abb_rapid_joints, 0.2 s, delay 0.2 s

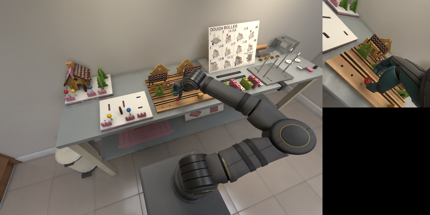R joints 100 65 106 126 -81 56 36, 445 -99 961, 0 1 -100, 100 0 0, 32, tips 13 17 104, 18 62 105, 4 62 105. Torso joints 506. Base. Head -18 52. Camera 10 134 1472, 59 -19 -79, -31 -95 0
MoveAbsJ [99.9,65.2,105.7,125.7,-81.4,55.6,35.7], vmax, fine, tool0;
g_MoveTo 31.9;
Set_thumb [12.9,17.1,104.4];
Set_index [17.9,61.5,105.2];
Set_middle [3.7,61.7,105.3];
Set_torso [506.4];
Set_base [0.0,0.0,0.0];
Set_head [-18.0,52.0];

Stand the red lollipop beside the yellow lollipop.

MoveAbsJ [100.3,66.0,104.0,125.9,-82.8,54.7,35.0], vmax, fine, tool0;
g_MoveTo 32.1;
Set_thumb [13.0,17.2,104.5];
Set_index [17.8,62.1,105.2];
Set_middle [3.7,62.4,105.2];
Set_base [0.1,0.1,0.0];
